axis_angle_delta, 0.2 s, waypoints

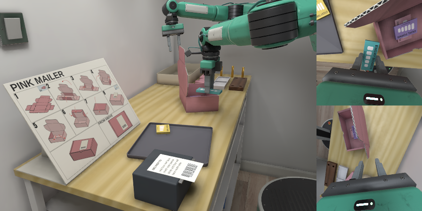R 751 -179 251, -14 23 -96, 96 27 -8, 36. L 562 115 124, 1 0 -100, -28 -96 0, 39. Base. Camera 545 1101 407, 22 -91 -34, -97 -22 -4

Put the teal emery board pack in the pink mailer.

right position: 0.0 0.0 0.0
left position: 1.6 -4.6 0.1; rotation: 0.00 0.01 1.00 9.5; gripper: 3.8
base: 0.0 0.0 0.0
